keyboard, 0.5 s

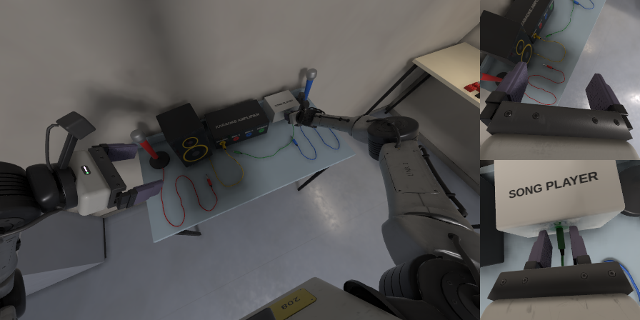R 272 682 611, -30 65 70, 92 0 40, 31. L -201 302 127, 53 67 52, 66 6 -75, 94. Camera 744, 0 90 44, 100 0 0

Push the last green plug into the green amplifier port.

R> d3 r12 s6 z4
